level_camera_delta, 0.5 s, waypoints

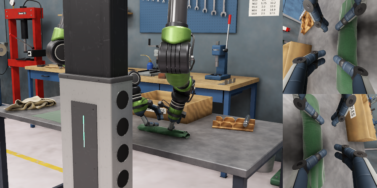R 151 411 1563, 3 66 75, 44 -68 59, 18, tips 0 -16 144, 12 19 147, -12 19 146. L 78 411 1618, 71 66 24, -44 68 -59, 19, tips 0 17 144, 12 -19 147, -12 -19 146. Base. Camera 458, 0 17 99, 100 0 0

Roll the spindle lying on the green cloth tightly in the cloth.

R524507532499500500509t500491502i500500500m500500500 L524506532499500501508t500507502i500500500m500500500 B500500500
